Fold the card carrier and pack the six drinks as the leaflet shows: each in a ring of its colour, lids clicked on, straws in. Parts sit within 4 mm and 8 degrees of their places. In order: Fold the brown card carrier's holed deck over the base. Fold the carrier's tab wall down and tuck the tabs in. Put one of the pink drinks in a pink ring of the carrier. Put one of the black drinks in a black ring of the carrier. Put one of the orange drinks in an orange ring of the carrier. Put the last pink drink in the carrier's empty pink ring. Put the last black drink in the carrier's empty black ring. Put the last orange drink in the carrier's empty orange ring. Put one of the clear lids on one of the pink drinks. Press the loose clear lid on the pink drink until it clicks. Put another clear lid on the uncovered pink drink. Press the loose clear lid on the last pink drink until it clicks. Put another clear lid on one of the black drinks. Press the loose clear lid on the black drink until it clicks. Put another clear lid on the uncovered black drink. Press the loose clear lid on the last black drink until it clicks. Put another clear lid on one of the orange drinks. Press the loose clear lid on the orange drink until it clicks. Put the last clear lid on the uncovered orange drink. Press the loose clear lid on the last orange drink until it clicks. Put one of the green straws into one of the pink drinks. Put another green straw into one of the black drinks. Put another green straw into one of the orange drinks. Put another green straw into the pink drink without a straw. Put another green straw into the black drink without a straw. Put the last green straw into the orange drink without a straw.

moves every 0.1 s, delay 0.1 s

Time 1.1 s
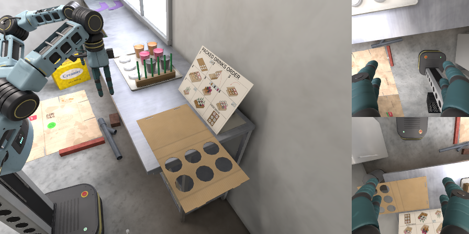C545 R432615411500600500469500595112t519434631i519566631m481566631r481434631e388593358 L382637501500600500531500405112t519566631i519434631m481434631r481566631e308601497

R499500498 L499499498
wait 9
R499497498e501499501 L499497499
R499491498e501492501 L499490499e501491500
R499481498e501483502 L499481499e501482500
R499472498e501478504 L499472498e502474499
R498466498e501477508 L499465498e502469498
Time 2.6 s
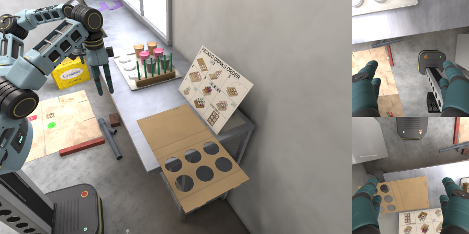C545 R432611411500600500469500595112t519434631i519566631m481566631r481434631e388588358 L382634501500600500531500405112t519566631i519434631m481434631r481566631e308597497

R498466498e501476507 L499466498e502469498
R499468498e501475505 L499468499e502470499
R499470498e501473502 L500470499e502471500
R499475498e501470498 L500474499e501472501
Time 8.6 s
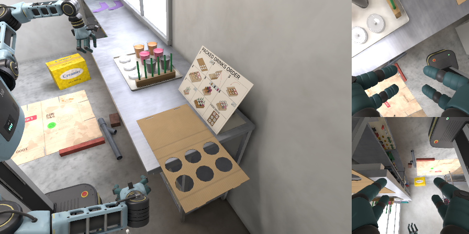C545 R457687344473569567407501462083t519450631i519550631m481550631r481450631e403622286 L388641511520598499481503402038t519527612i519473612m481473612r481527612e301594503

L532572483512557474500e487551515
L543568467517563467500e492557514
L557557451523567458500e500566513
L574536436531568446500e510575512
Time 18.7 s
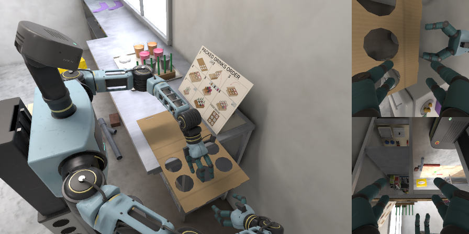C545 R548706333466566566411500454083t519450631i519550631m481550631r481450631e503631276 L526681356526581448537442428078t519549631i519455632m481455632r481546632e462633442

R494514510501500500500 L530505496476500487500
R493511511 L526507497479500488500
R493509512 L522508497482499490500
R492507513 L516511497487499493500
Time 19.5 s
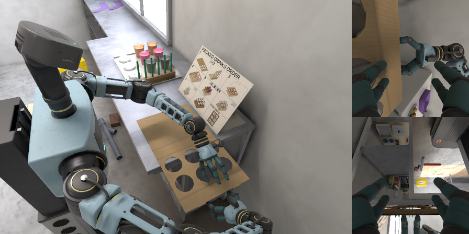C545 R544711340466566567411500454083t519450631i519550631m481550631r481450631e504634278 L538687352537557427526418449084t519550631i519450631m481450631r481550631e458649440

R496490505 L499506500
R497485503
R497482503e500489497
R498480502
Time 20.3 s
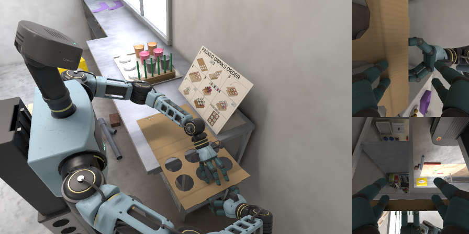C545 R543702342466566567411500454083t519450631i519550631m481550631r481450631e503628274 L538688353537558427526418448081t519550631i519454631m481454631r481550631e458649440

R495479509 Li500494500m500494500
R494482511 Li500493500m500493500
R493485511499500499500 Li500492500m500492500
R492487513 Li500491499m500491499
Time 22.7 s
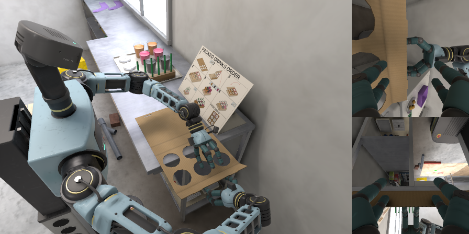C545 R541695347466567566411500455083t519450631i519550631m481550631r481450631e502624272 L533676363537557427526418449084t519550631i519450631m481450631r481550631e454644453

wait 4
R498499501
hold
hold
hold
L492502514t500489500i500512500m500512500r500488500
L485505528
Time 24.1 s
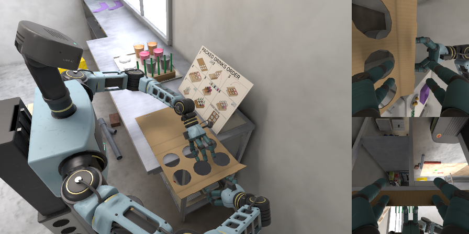C545 R541695347466567566411500455083t519450631i519550631m481550631r481450631e502624272 L526678377538557427526418449054t519535631i519465631m481465631r481535631e442646465

L464515566t500488500i500512500m500512500r500488500
L464515566t500495499i500506499m500506499r500494499
L465517565t500482493i500527490m500527490r500473490
L466517563t500496499i500505499m500505499r500495499
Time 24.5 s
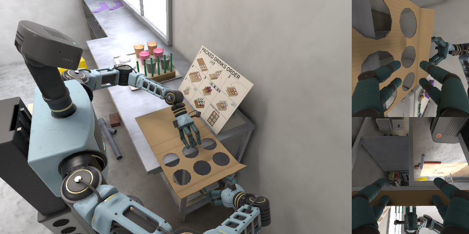C545 R541695347466567566411500455083t519450631i519550631m481550631r481450631e502624272 L515683397538557427526418449030t519523631i519477631m481477631r481523631e426647476

L469518556t500483493i500525489m500525489r500475489
L473518548t500506503i500494503m500494503r500506503
R499499500 L480519537t500505503i500491504m500491504r500509504
L486518526500500500500
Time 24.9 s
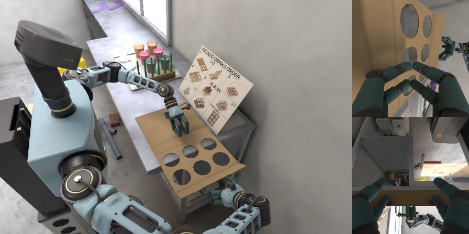C545 R541695347466567566411500455083t519450631i519550631m481550631r481450631e502624272 L506689414538557427526418449005t519513628i519492626m481491627r481509627e413647480

L491519516
R499497500 L494518508r500503501
R497487503 L497513504
R495474507
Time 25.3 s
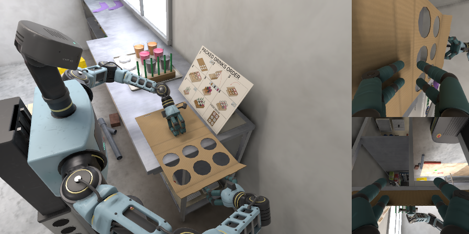C545 R541694347466567566411500455083t519450631i519550631m481550631r481450631e501624272 L504695420538557427526418449022t519519631i519481631m481481631r481519631e410649480

R493457512e497482496
R491444517m500501500e496477495 Le503499500
R488436522 Li500496501m500496501
R485433525
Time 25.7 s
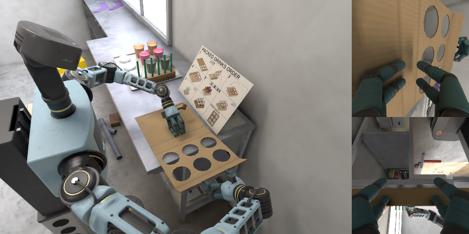C545 R539681351467567566411500455083t519450631i519550631m481550631r481450631e500618270 L504695420538557427526418449020t519519631i519483630m481483630r481519631e410648480

R483434530 Li500495501m500495501
R481436534499499500500 Li500494501m500494501
R478439540r500500499
R476442544499499499500e504473517 Li500493502m500493502
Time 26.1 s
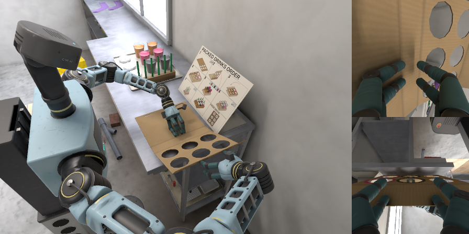C545 R534661360467568566411500455083t519450631i519550631m481550631r481450631e499611271 L504695420538558427526418449020t519519631i519483630m481483630r481519631e411648480

R474446548498500499500e505471522 L499502500i500493502m500493502
R472451552498500499500e506470527 Li500492502m500492502
R470456555497500499500
R468461558497500498500m500499500 Li500492502m500492502
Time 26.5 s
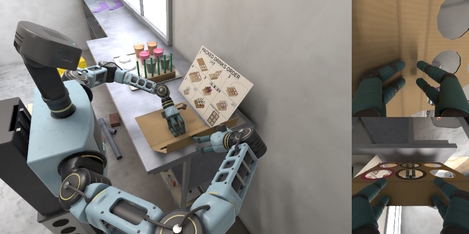C545 R527644375467570564411500454083t519450631i519550631m481551631r481450630e501602279 L504695420538558427526418449020t519519631i519483631m481483630r481519631e411648481

R467466561496500498500r500500501 Li500491502m500491502
R466469563496500497500
R466475564495500497500 Li500490502m500490502
R466480563495500497500e497472557
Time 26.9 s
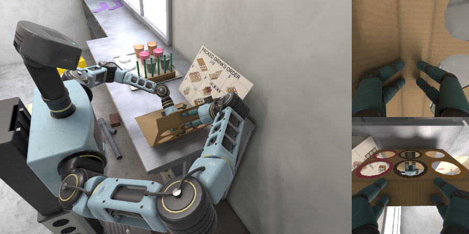C545 R517634394469573560411500454083t519450631i519550631m481550631r481449631e503593293 L504695420538557427526418449021t519519631i519482631m481483631r481519631e411648481

R468487559495500497500 Li500490502m500490502
R471493554495500497500 Lt500501500i500490502m500490502
R474499548494500497500 Li500489502m500489502
R476502544494500497500r500501500
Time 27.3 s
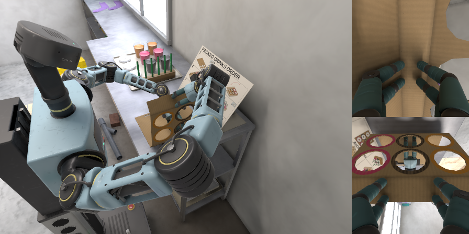C545 R508630412471578555411500454083t519450631i519550631m481550631r481449631e501586310 L503695420538557427526418449021t519519631i519482631m481482631r481519631e411648481

R478505541494500497500 Lm500489502
R478507540495500497500r500502500 Li500489502
R477511542495500497500
R476515544495500497500 Lm500488503r500501501
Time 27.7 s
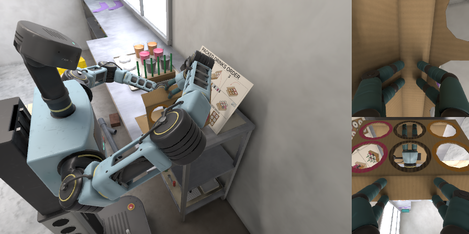C545 R501631425474583550411499454083t519450631i519550631m481550631r481449631e497584325 L503695420538557427526418449022t519519631i519482631m481482631r481519631e411648481

R475520546496500497500 Lt500501501i500488502
R476523545496500497500
R479521538497500498500r500499500 Lm500488502r500502501
R485516526r500499500 Li500488502m500487502
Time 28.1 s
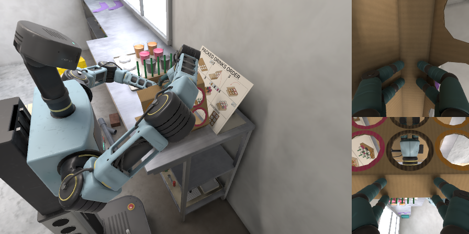C545 R494637439476586545411500454084t519450631i519550631m481550631r481451631e492587341 L503695420538557427526418449022t519520631i519481631m481482631r481519631e411648481

R496505506501500500500
R507493486503500501500
R518484465506500502500e516488460 Lt500500499i500487502
R526479450507500503500 Lr500500499
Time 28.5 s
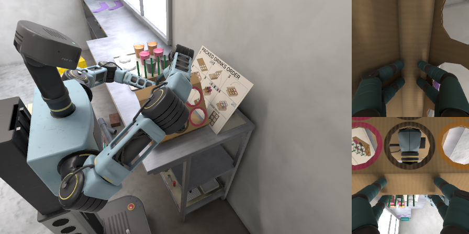C545 R492639441476586546411500454084t519450631i519550631m481550631r481450631e493587339 L503695420538557427526418449023t519520632i519481631m481482631r481520632e411648480

R530482440508500504500 Lm500486502
R532488435507500504500i500499499
R534496433507500504500
R534501432506500504500
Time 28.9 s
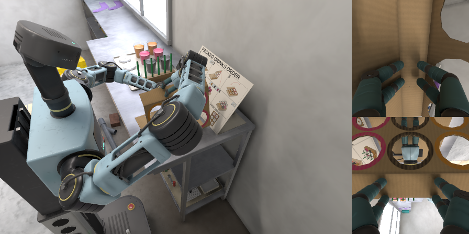C545 R502633424474581553411500455084t519450631i519550631m481550631r481450631e500586317 L504695420538557427526418449023t519520631i519481631m481481631r481520631e411648481

R535506431506499503500i500500501
R534508431505499503500i500500501e506519436
R534511432505499503500e502522440 Lm500486502
R534514432505500503500e498524443
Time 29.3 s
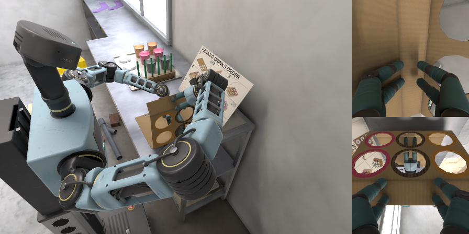C545 R512634403471576558411501454084t519450631i519550631m481550631r481450631e503591296 L504695420538557427526418449023t519520631i519481631m481481631r481520631e410648481

R533521434505500503500 Li500487503
R532528437505500503500
R528533443505500503500
R524534451504500503500
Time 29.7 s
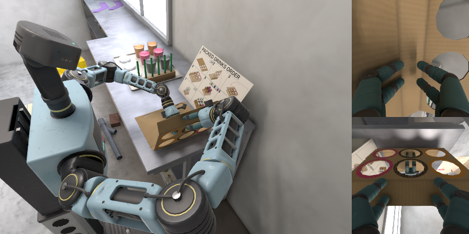C545 R523641383468571563411500455084t519450631i519550631m481550631r481450631e502601280 L504695420538557427526418449023t519520631i519480631m481481631r481520631e410648481

R516526467
R509515481
hold
R501502498
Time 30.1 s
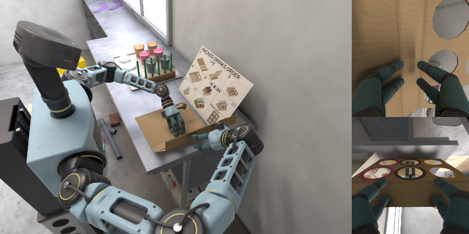C545 R528648372467568565411500455084t519450631i519550631m481550631r481450631e500606275 L504695420538557427526418449023t519520631i519480631m481480631r481520631e410648481

hold
hold
Li500488502
hold
R500500500
R501500500
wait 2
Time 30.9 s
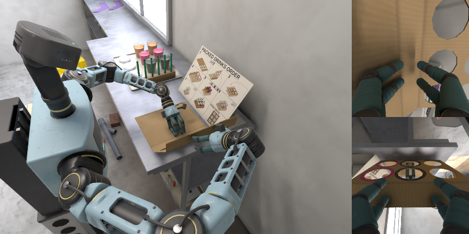C545 R528649372467569565411500455084t519450631i519550631m481550631r481450631e501606275 L504695420538557427526418449023t519520631i519480631m481480631r481520631e410648481

hold
R501517498502500501500
R502533495503500501500
R504550492504500502500e503520497
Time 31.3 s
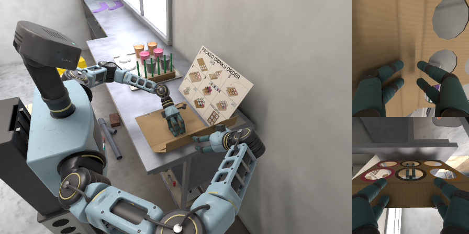C545 R528651372467568565411500455083t519450631i519550631m481550631r481450631e501608275 L504695420538557427526418449023t519520631i519480631m481480631r481520631e411648481

R504556492504500502500e504521499
R499546501502500501500 L498500501i500488503
R492531513500500500500 L497497503
R485517526498500499500 L493492511
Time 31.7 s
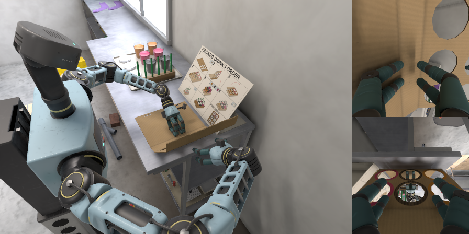C545 R529666370465565568411500454083t519450631i519550631m481550631r481450631e502613275 L504695420538557427526418449024t519520631i519480631m481479631r481520631e410648481

R481509534497500498500 L488489521
R483504529 L480488537i500492501m500491502
R488501519 L473489549i500497500m500496501
R494499509 L469492557i500506498m500505499
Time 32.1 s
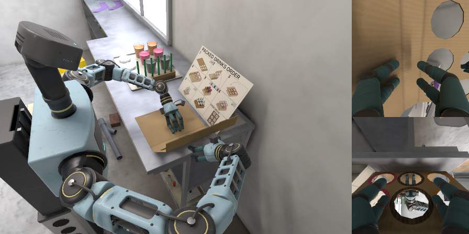C545 R525670379466567566411500454083t519450631i519550631m481550631r481450631e505612280 L500692428538557427526418449033t519520631i519470634m481469633r481520631e404645483

R497499503 L467496560i500509497m500510498
R498498501 L467500561i500509498m500511498
L468505560
R499498501 L473509549
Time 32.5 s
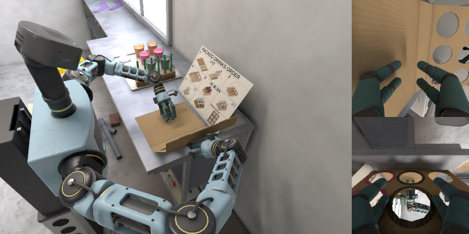C545 R524669381466567566411500454083t519450631i519550631m481550631r481450631e505612281 L490691446538557427526418449026t519520631i519478631m481477632r481520631e394640484

R498497501 L480512536
R497493504 L487513522
R494489509 L493513511i500501500
R489480520499500499500 L496510505
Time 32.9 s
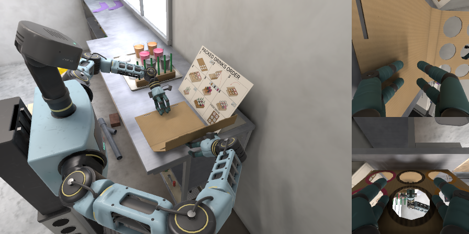C545 R523668382466567566411500454083t519450631i519550631m481550631r481450631e505611282 L484694458538557427526418449024t519520631i519480631m481480631r481520631e391639484

R483472531
R478471540498500499500
R474474547497500499500e505476536 L499503500i500496501m500496501
R472482551497500498500e505478543 Li500495501m500495501
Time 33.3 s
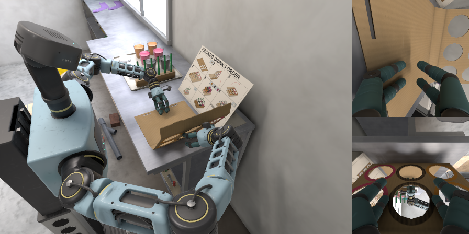C545 R519661391467569565411500454083t519450631i519550631m481550631r481450631e506605289 L484696459538557427526418449019t519520631i519484630m481484630r481520631e392639484

R471490553497500498500e503479546 Li500494501m500494501
R470495555496500498500 Li500493501m500493501
R470498556496500498500r500501500 Li500492501m500492501
R469499557495500497500 Lm500491502
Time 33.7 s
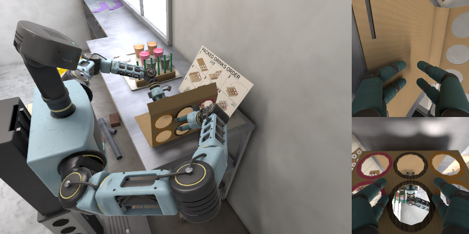C545 R510657408468572562411500454083t519450631i519550631m481550631r481449631e507599305 L484696459538558427526418449020t519520631i519484630m481484630r481520631e392639484

R470500556495500497500 Li500491501m500491502
R471502554493500496500 Li500491502m500490502
R472506551492500495500 Li500490502
R473513550489500493500 Lm500489502
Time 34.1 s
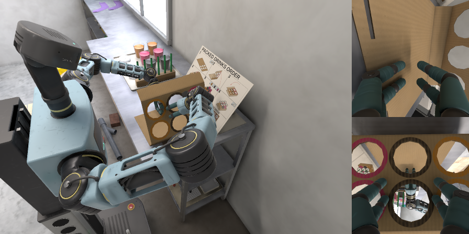C545 R501658425470577556411499454083t519450631i519550631m481550631r481450631e504595324 L484695459538558427526418449020t519520631i519483630m481483630r481520631e392639484

R474520548487500493500 Li500489502
R476524543487500493500 Lm500489502
R480524536488500493500 L499503500i500489503m500488503
R486519525 L499499500500500500500i500488503
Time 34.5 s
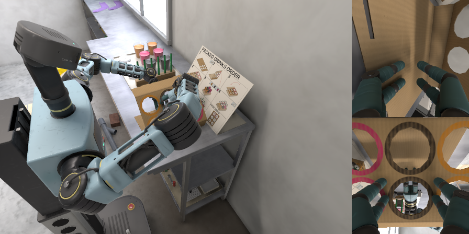C545 R494664439476586545411499454083t519450631i519550631m481550631r481450631e496596344 L484695459538557427526418449021t519520631i519483630m481483630r481520631e392639484

R492512514495500497500 L498494501501500501500m500487503
R496507507r500502501 L496491505503500502500
L494490510507500503500i500490502
L489492519512500506500
